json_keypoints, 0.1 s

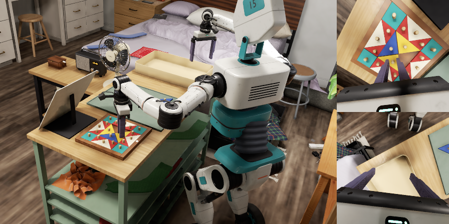R 544 -70 961, 0 0 -100, 0 100 0, 128. L 172 580 814, 0 0 -100, 99 -14 0, 27. Base. Camera -965 1003 1687, 74 -43 -52, -46 -89 8
{"right": {"points": [544.0, -70.0, 1081.4, 544.0, -143.9, 961.4, 544.1, 4.1, 961.5]}, "left": {"points": [171.8, 579.4, 934.1, 195.4, 576.3, 814.1, 148.9, 582.9, 814.0]}, "base": [0.0, 0.0, 0.000]}

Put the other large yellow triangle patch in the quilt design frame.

{"left": {"points": [171.2, 579.2, 935.2, 197.0, 575.9, 815.2, 146.2, 583.1, 815.1]}, "base": [-0.2, 0.0, 0.000]}
